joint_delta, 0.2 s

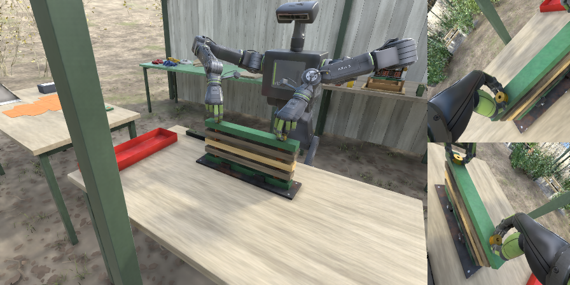R joints 117 46 -120 107 90 -41 26, 508 -142 1014, -1 0 -100, 80 60 -1, 20, tips 15 29 124, 24 63 125, 6 65 125, -10 41 57, -22 41 52. L joints 121 45 -124 114 70 -50 66, 505 158 1014, 0 0 -100, -97 23 0, 20, tips 16 -29 124, 24 -63 126, 6 -64 125, -10 -40 58, -21 -41 53. Torso joints 427. Base. Camera 1325 435 1399, -72 -53 -45, -59 81 0

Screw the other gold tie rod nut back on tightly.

R477488543539341394787485t501514496i499494499m500492498r500501500l500501499 L490533499460633590211486t496495498i499505499m500504499r499500500l500499499 B500500500
